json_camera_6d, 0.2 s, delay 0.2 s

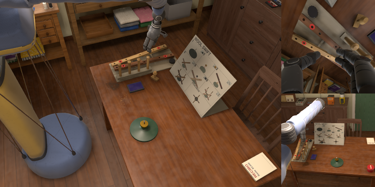R 69 -315 1579, -13 52 84, -54 68 -50, 46, tips 0 -35 176, 15 34 178, -15 33 178. Base. Camera 1917, 1 -64 -77
{"arm": {"position": [0.069, -0.315, 1.579], "rotation": [0.830, 0.522, -0.195, -0.542, 0.676, -0.500], "gripper": 0.046, "thumb": [0.000, -0.035, 0.176], "index": [0.015, 0.034, 0.178], "middle": [-0.015, 0.033, 0.178]}, "base": [0.000, 0.000, 0.000]}

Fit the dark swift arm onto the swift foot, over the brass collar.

{"arm": {"position": [0.068, -0.310, 1.584], "rotation": [0.957, 0.287, -0.049, -0.260, 0.765, -0.590], "gripper": 0.047, "thumb": [0.000, -0.035, 0.176], "index": [0.015, 0.034, 0.178], "middle": [-0.015, 0.033, 0.178]}, "base": [0.000, 0.000, 0.000]}
